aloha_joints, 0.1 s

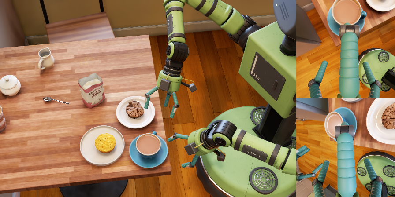R joints -45 133 53 120 92 -43 68, 513 -119 824, 50 33 -80, 16 -94 -29, 102. L joints 110 40 -102 104 100 -54 39, 535 46 808, 32 -46 -83, -47 -84 28, 102. Torso joints 465. Camera 993 564 2070, -31 -49 -81, -84 54 -1
[1.922, 0.691, -1.780, 1.808, 1.752, -0.941, 0.676, 1.00, -0.784, 2.328, 0.918, 2.098, 1.604, -0.757, 1.193, 1.00, 0.465]

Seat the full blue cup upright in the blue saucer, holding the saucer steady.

done
